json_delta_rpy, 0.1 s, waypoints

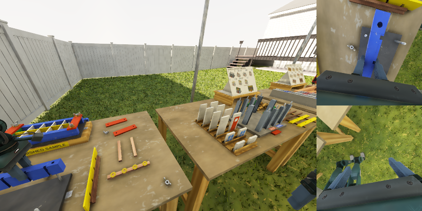R 299 -365 217, 0 0 -100, -2 -100 0, 110. L 286 546 150, 0 -2 -100, -88 -47 1, 26. Base. Head 9 26. Camera 120 15 553, 89 14 -44, 15 -99 0

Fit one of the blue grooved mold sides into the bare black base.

{"right": {"position": {"x": 0.1, "y": -0.4, "z": 0.3}}, "left": {"position": {"x": -5.0, "y": 9.9, "z": -3.0}, "rotation": {"roll": 1.4, "pitch": 0.6, "yaw": 1.3}, "grip": 0.00}, "base": {"forward": -0.1, "left": 0.1, "turn_left": 0.0}}
